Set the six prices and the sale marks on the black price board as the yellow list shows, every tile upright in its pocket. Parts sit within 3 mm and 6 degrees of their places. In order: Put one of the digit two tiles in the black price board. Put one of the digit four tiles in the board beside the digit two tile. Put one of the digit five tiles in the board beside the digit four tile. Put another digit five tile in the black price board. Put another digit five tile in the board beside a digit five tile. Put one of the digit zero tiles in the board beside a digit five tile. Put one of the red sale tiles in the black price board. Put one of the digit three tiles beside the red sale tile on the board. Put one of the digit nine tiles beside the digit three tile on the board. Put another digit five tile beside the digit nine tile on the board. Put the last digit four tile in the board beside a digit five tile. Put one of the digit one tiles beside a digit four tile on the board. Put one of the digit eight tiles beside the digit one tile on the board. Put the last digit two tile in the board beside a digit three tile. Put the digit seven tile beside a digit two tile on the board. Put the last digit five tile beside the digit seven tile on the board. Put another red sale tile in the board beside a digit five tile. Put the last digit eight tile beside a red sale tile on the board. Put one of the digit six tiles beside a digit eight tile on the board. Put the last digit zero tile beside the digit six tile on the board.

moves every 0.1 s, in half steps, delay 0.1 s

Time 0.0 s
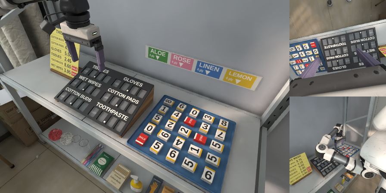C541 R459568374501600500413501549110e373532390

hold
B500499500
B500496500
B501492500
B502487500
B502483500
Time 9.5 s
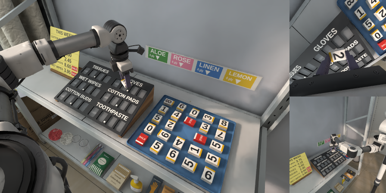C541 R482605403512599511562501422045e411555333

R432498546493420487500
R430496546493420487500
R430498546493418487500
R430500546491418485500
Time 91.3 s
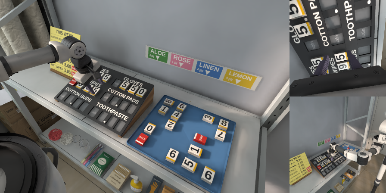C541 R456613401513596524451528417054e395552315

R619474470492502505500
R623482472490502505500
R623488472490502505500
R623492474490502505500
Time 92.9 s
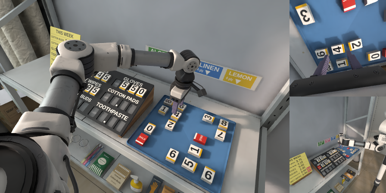C541 R544629382500600499445499416054e460555353

R500516500
hold
hold
hold
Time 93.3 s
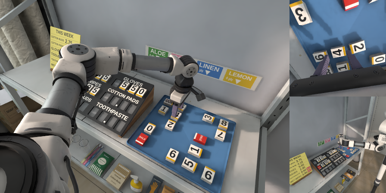C541 R544631382500600500445500416054e460556353

R498512498
R498524496
R498528498
R500522500502500500486
R500512500
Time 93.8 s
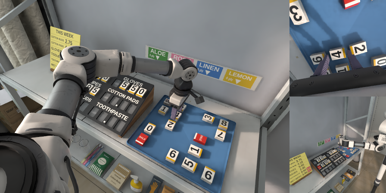C541 R544635381500600500445500416054e460558353

R500506500500500500500
hold
hold
hold
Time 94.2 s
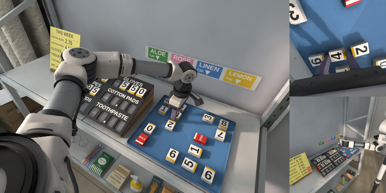C541 R544636381500600500445500416045e460558353

hold
R500500500500500500493
hold
R500500500500500500504
hold
R500498500
R500484500
R498464500
R488436501
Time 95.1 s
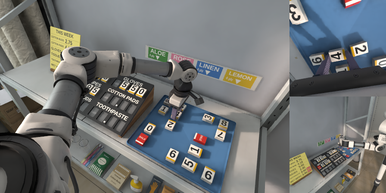C541 R544633381500600500445500416045e460557353

R474414502502500500500e465460491
R442414503506498499500
R413426505508498499500
R391444507510498497500
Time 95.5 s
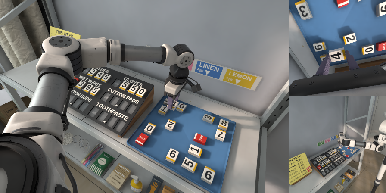C541 R532616382501600505446505416045e447547350

R383462508510498497500
R377478510510496497500
R375486510510496497500
R375494510512498497500
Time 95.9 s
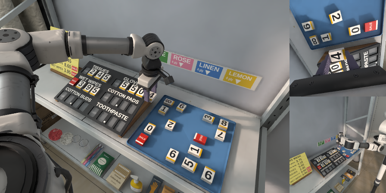C541 R506610384504599513448513416045e423542339

R375500510512498497500
R377508512512496497500
R382516514510496497500
R401528514510498497500
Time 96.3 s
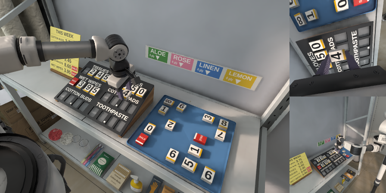C541 R480611387506597522451522416045e403544323

R427536514508498499500
R461536513
R485530509
R498516506500500500500
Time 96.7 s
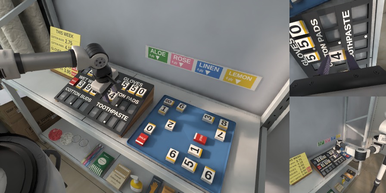C541 R470618390507596526451526416045e397548317

hold
hold
hold
R502508502
R505516506502500498500
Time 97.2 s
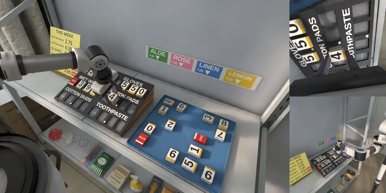C541 R470619390507596526451526416045e398549318

R505516506
R506512504
R506508504
R506506504500502498500
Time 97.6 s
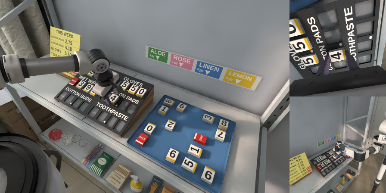C541 R471622391508596527452527417045e398551319

R502508502501504490500
R500508502501504484510
R500506502501502488509
R500502502
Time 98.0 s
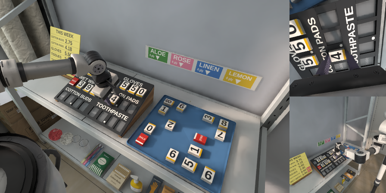C541 R471624392516595527452531418053e396555316

hold
hold
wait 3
R498486496
R501468490
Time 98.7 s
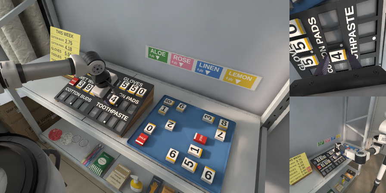C541 R471624392516595527452531418054e396554316

R521450488498500502500
R547442488492500503500
R583448491487502507500
R611462495485502511500
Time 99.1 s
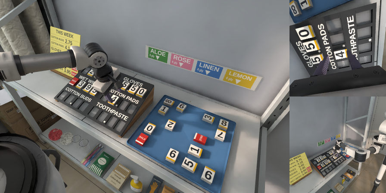C541 R478613389514596523451527417054e401547322

R624478500483500511500
R626490503483500511500
R626504503485500511500
R624518502485502509500
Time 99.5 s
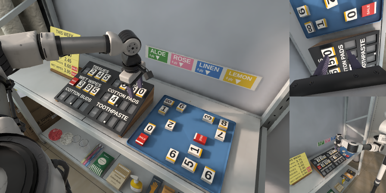C541 R504609389506599511449513415054e426543341

R614540504485502507500
R596562504487500507500
R562576503494500505500
R532580503498500502500
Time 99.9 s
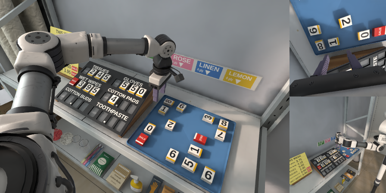C541 R527619389500600501448501414054e447550351

R512564501
R504542500
R500518500
R498506500
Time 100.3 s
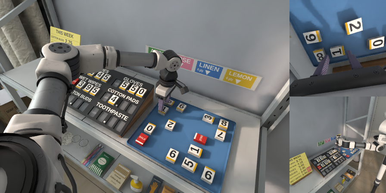C541 R530631389500600500448500414054e450555352

hold
R500500500
R500502500
R500510500
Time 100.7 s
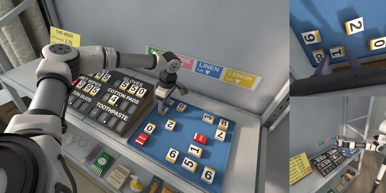C541 R529631389500600500448500414054e449555352

R500522500500502500500
R500526500
R500522500498500500486
R500512500
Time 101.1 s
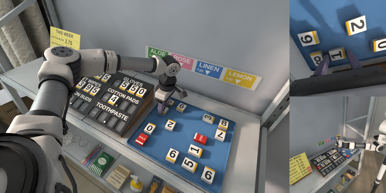C541 R529636389500600500448500415054e450558352

R500506500500500500500
hold
hold
hold
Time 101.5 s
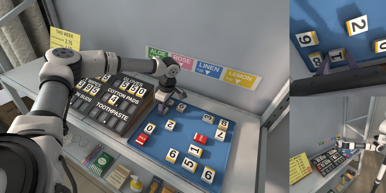C541 R529637389500600500448500415045e450558352

R500500500500500500493
hold
R500500500500500500504
hold
R500498500
R500482500
R498460500
R492424499502500500500
R484396499
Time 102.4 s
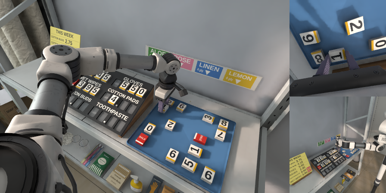C541 R529628389500600501448501415045e448553351

R460392493506498499500e450446478
R433408488510498497500
R401440484514498495500
R379472480516498495500
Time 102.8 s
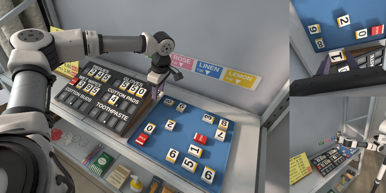C541 R515609387503600508449509415045e433542344

R369502479518498496500
R373520479519498494500
R389536483516498495500
R409544488512498497500
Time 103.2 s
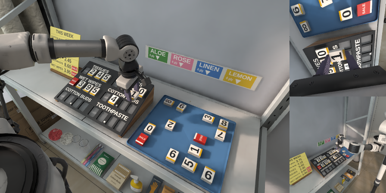C541 R489612383507597522451522416045e407542327

R444542497508500497500
R476534502504500498500
R494518503
hold
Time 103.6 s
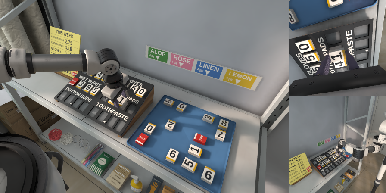C541 R481619383508596526451526417045e401546321

hold
hold
R502508502
R504516504
R506518504
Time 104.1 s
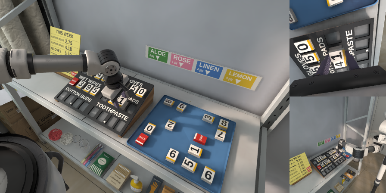C541 R481620384507596526451526417045e402547322

R506512504
R506508504
R506506504500502498500
R502508502501504492500
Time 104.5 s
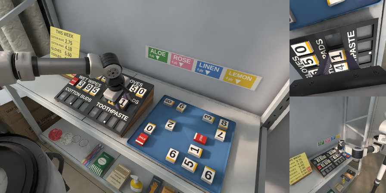C541 R482622385508596526451526417045e402548323

R500508502503504486510
R500506502503502488509
R500502500501502494500
R500502500
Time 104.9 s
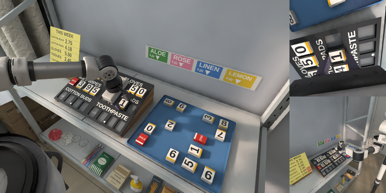C541 R482624385515595527452531418046e399552320

hold
hold
hold
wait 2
R500484496
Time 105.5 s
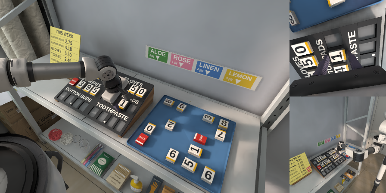C541 R482624385516595527451531418054e399552320

R505468490
R527460484498498502500
R558462481496498502500
R594472480492500503500
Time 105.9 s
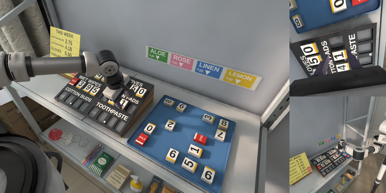C541 R488617382515596525452529417054e402547323

R616482482492500505500
R626492484492498505500
R628500485492498505500
R628504487492498505500
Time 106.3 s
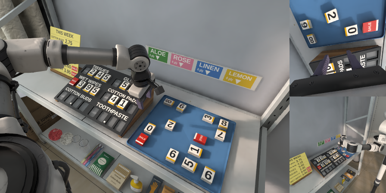C541 R514614378511598519451522415054e423544340

R628506487492498503500
R630506487492498503500e624518553
R630508487492500503500e629520543
R629512489492500505500
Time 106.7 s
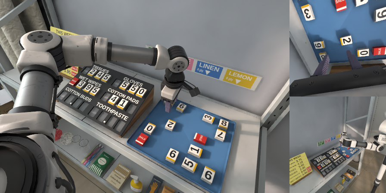C541 R542616375507599512452514414054e450547351

R627514489492498505500
R627516489492498503500
R627518489494500503500
R627524489494500503500
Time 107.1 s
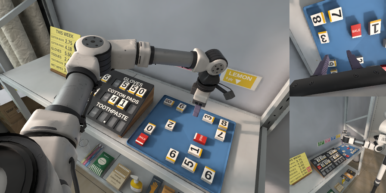C541 R569619372503600506452507412054e479551353

R623528490492498503500
R607534493494498503500
R585538493496500502500
R550536496498500500500
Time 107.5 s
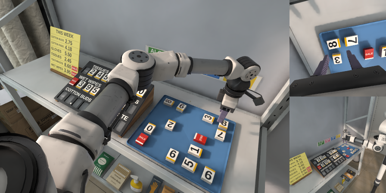C541 R592627370500600500453500412054e506558346

R520532502
R504518504
hold
hold
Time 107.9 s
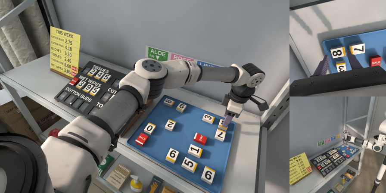C541 R595631370500600500453500412054e509561344

hold
hold
R498500502
hold
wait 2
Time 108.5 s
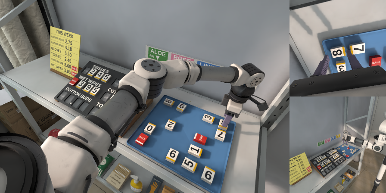C541 R595631370500600500453500412054e509561345

R498512500
R496524500
R496528500
R500522500500500500486
R500514500
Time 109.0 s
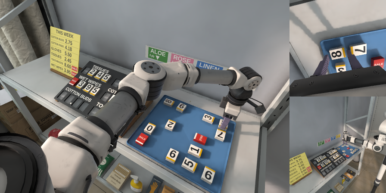C541 R594635370500600500453500412054e509563345

hold
hold
R500500500
hold
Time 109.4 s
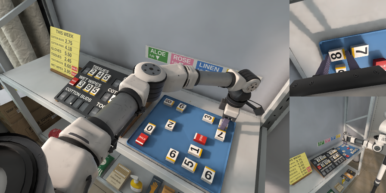C541 R594637370500600500453500412045e509564345

hold
R500500500500500500493
hold
R500500500500500500504
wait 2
R498484500
R490464501
R460446503504500500500
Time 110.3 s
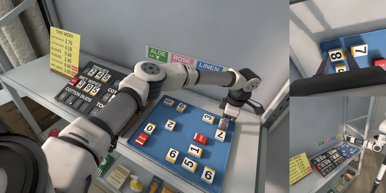C541 R593633370500600500453500412045e507562345

R425440504506500499500
R395446505506500499500
R377456504506502499500
R369466505508502499500
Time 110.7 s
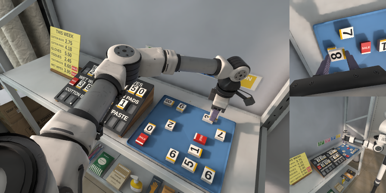C541 R573622371502600506453506412045e484552352

R365470505508500499500
R365474505508500499500
R365478505508502499500
R365482507508502499500
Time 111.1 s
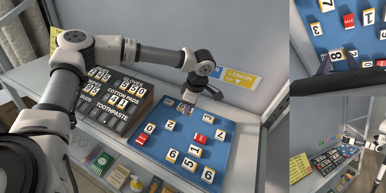C541 R545616372504599513452513413045e455545351

R365484507508500499500e367486461
R367488507508500499500
R367492507508502499500
R367494509508502497500
